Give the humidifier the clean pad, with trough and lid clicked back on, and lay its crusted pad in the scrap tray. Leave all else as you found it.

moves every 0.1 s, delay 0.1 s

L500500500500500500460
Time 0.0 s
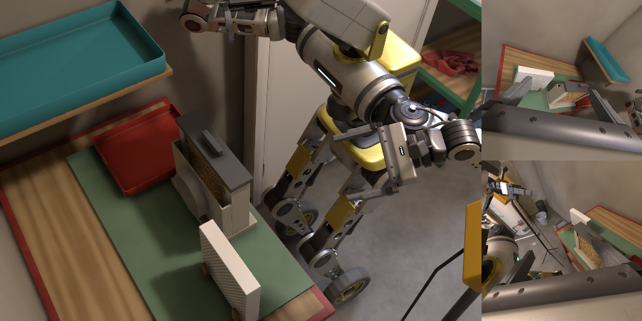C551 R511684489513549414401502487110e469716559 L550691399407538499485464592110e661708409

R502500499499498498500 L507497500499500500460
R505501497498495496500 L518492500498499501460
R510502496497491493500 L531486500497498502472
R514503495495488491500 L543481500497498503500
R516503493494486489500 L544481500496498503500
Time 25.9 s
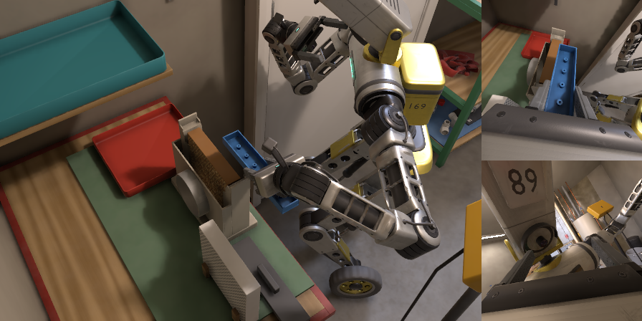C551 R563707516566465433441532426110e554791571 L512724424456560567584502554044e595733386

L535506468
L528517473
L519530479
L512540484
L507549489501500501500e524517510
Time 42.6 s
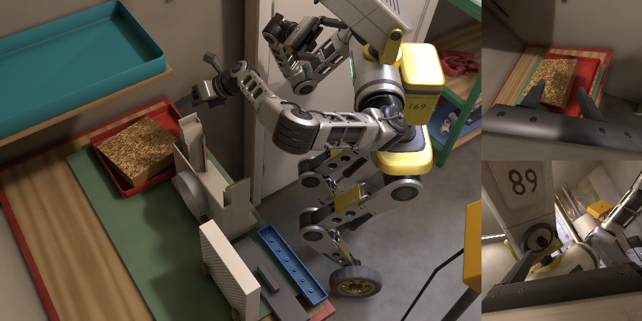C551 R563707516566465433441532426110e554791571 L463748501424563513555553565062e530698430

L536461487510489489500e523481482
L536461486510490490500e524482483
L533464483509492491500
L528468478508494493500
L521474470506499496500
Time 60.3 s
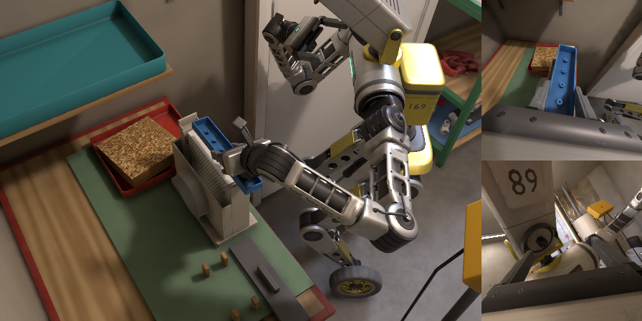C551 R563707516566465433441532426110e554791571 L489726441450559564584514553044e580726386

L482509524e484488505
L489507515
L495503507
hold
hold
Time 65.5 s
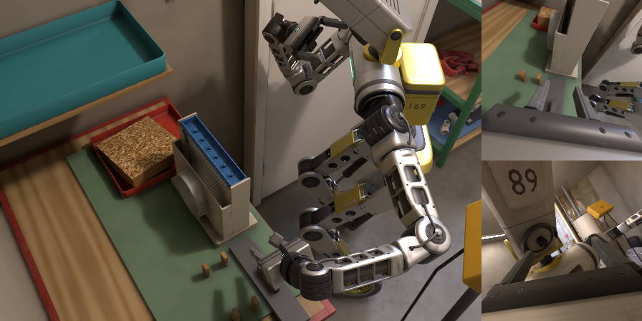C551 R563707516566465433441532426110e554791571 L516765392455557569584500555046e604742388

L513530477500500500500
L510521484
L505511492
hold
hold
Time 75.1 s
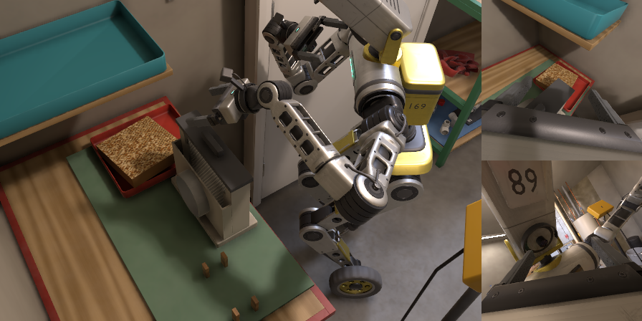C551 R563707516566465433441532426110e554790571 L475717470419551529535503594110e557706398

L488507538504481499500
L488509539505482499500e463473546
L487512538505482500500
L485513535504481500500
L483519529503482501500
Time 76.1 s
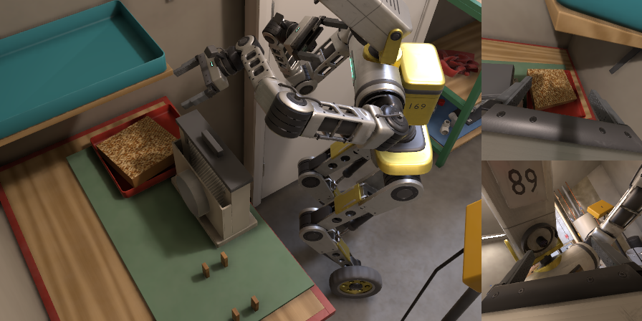C551 R563707516566465433441532426110e554791571 L458735499414546480473492596110e526697442

L472541492500483508500
L474539487501483506500
L477535481502483504500
L479532476502483502500
L481528471503483501500
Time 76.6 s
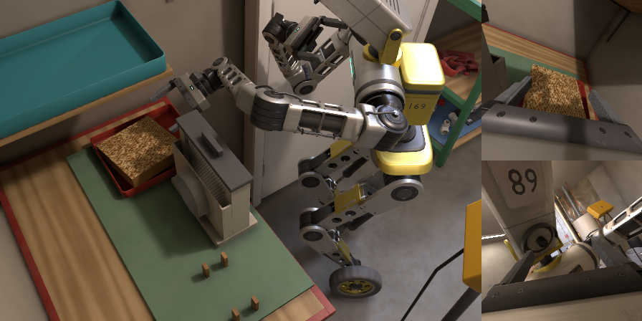C551 R563707516566465433441532426110e554791571 L443756493420536453445485582110e518713458

L484524467504483500500
L488518471503486499500
L492513479502490498500
L496507489501495499500
hold
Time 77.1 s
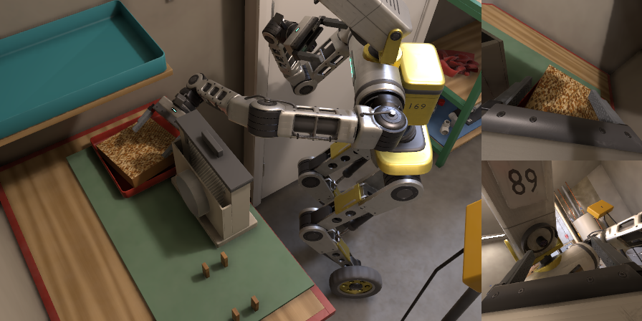C551 R563707516566465433441532426110e554791571 L436768479436540435425482563110e516724463

hold
hold
hold
L497504498
L494509495
L491516492
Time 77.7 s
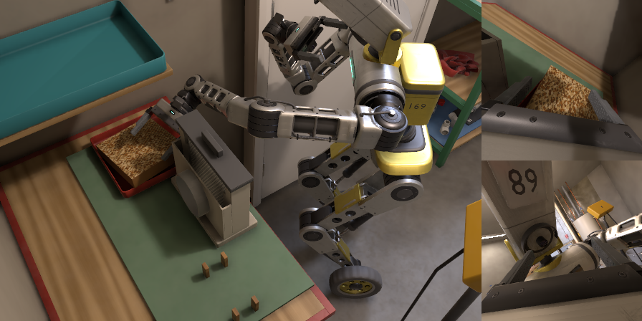C551 R563707516566465433441532426110e554791571 L435769478436540434424482562110e516725463

L489519490
L488517492
L489512496
L490506502
L492503506
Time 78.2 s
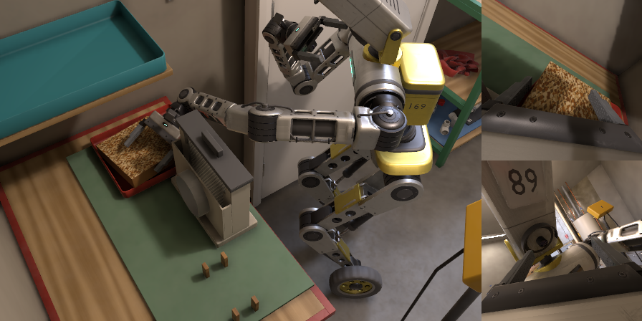C551 R563707516566465433441532426110e554791571 L429777474436540434424482562110e516732466

L493502507
L494504506
L495504504
L497503503
L498502501
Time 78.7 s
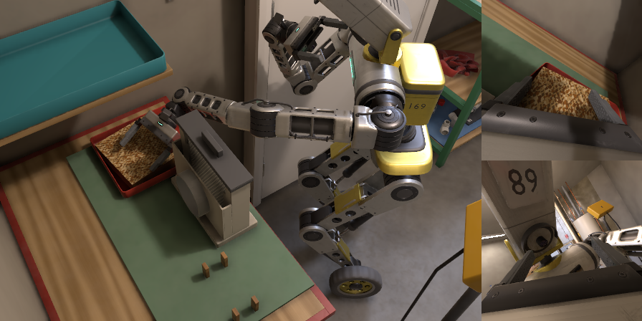C551 R563707516566465433441532426110e554791571 L426779476436540434424482562110e518736474

hold
hold
hold
L502492503
L505482507
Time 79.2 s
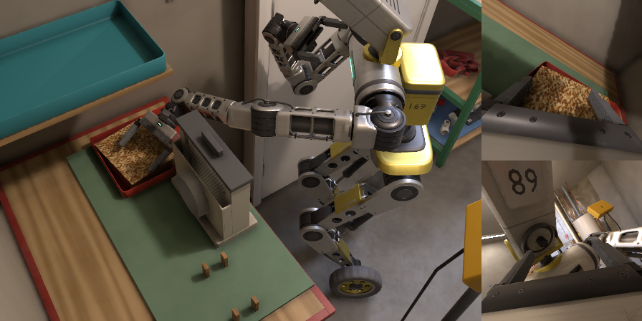C551 R563707516566465433441532426110e554791571 L425779477436540434424482562110e518737475

L511472513501503500500
L516469520500507500500
L522470528500511500500
L527475535500514500500e501468482
L530478539500517501500e503469485
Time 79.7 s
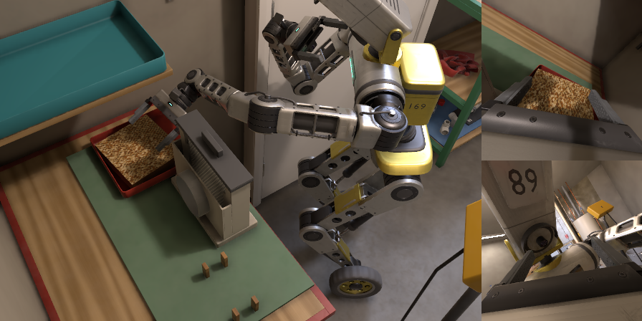C551 R563707516566465433441532426110e554791571 L433765488428540443432481571110e517724467

L531481539500518501500
L526484533500515500500
L519489524500510500500
L509495513500506500500
L503499504500502500500
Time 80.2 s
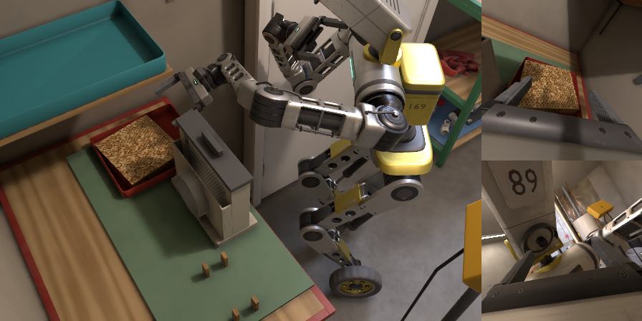C551 R563707516566465433441532426110e554791571 L447756504416539463453481586110e518712461

hold
hold
hold
hold
hold
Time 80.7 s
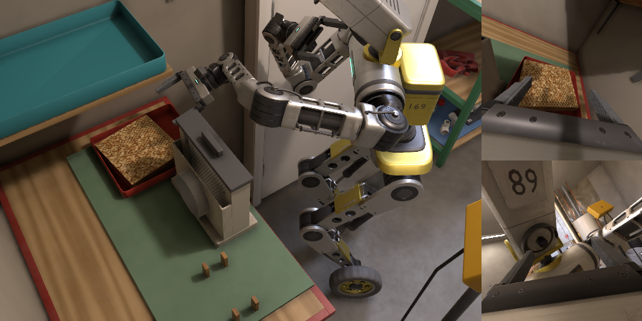C551 R563707516566465433441532426110e554791571 L447756505415539463454481586110e518712461

hold
hold
hold
hold
hold
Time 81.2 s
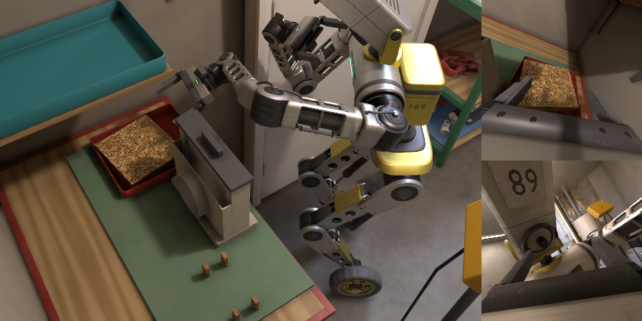C551 R563707516566465433441532426110e554791571 L447756505415539463454481586110e518712461

done
